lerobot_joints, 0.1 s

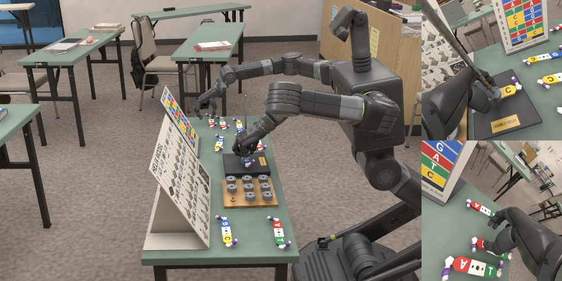R joints 92 65 -88 77 76 -48 20, 620 -460 53, 0 0 -100, 100 -5 0, 37, tips 15 21 124, 24 73 125, 6 73 125, -10 40 66, -21 39 60. L joints 118 17 -118 121 48 -65 133, 461 -28 69, 4 -31 -95, -99 -12 0, 27, tips 15 -25 124, 24 -67 125, 6 -67 125, -10 -42 56, -22 -42 51. Torso joints 175. Base. Camera 553 1537 821, 2 -91 -41, -100 -1 -3
{"right_j1.pos": 91.6, "right_j2.pos": 65.1, "right_j3.pos": -87.7, "right_j4.pos": 77.0, "right_j5.pos": 76.2, "right_j6.pos": -48.5, "right_j7.pos": 19.6, "right_grip.pos": 39, "right_thumb_x.pos": 15.2, "right_thumb_y.pos": 20.7, "right_thumb_z.pos": 124.1, "right_index_x.pos": 23.6, "right_index_y.pos": 73.4, "right_index_z.pos": 125.5, "right_middle_x.pos": 5.9, "right_middle_y.pos": 72.9, "right_middle_z.pos": 125.3, "right_ring_x.pos": -10.1, "right_ring_y.pos": 40.2, "right_ring_z.pos": 66.3, "right_little_x.pos": -21.4, "right_little_y.pos": 39.2, "right_little_z.pos": 59.6, "left_j1.pos": 117.7, "left_j2.pos": 17.0, "left_j3.pos": -118.4, "left_j4.pos": 120.8, "left_j5.pos": 47.9, "left_j6.pos": -64.9, "left_j7.pos": 133.0, "left_grip.pos": 28, "left_thumb_x.pos": 14.7, "left_thumb_y.pos": -25.0, "left_thumb_z.pos": 123.9, "left_index_x.pos": 23.6, "left_index_y.pos": -67.0, "left_index_z.pos": 125.1, "left_middle_x.pos": 6.1, "left_middle_y.pos": -67.0, "left_middle_z.pos": 125.1, "left_ring_x.pos": -10.3, "left_ring_y.pos": -42.2, "left_ring_z.pos": 55.8, "left_little_x.pos": -21.8, "left_little_y.pos": -41.7, "left_little_z.pos": 50.9, "t1.pos": 174.6, "forward.pos": 0.0, "left.pos": 0.0, "turn_left.pos": 0.0}

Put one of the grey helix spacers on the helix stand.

{"right_j1.pos": 91.6, "right_j2.pos": 65.1, "right_j3.pos": -87.7, "right_j4.pos": 77.0, "right_j5.pos": 76.2, "right_j6.pos": -48.5, "right_j7.pos": 19.6, "right_grip.pos": 39, "right_thumb_x.pos": 15.2, "right_thumb_y.pos": 21.2, "right_thumb_z.pos": 124.4, "right_index_x.pos": 23.6, "right_index_y.pos": 73.4, "right_index_z.pos": 125.5, "right_middle_x.pos": 5.9, "right_middle_y.pos": 73.1, "right_middle_z.pos": 125.3, "right_ring_x.pos": -10.2, "right_ring_y.pos": 40.3, "right_ring_z.pos": 66.5, "right_little_x.pos": -20.7, "right_little_y.pos": 38.7, "right_little_z.pos": 59.7, "left_j1.pos": 117.4, "left_j2.pos": 16.9, "left_j3.pos": -118.5, "left_j4.pos": 120.6, "left_j5.pos": 47.6, "left_j6.pos": -65.0, "left_j7.pos": 133.2, "left_grip.pos": 13, "left_thumb_x.pos": 16.9, "left_thumb_y.pos": -45.4, "left_thumb_z.pos": 118.2, "left_index_x.pos": 22.8, "left_index_y.pos": -57.9, "left_index_z.pos": 122.7, "left_middle_x.pos": 5.9, "left_middle_y.pos": -58.0, "left_middle_z.pos": 121.5, "left_ring_x.pos": -10.5, "left_ring_y.pos": -42.5, "left_ring_z.pos": 55.5, "left_little_x.pos": -21.2, "left_little_y.pos": -41.3, "left_little_z.pos": 51.7, "t1.pos": 174.6, "forward.pos": 0.2, "left.pos": -0.1, "turn_left.pos": 0.0}
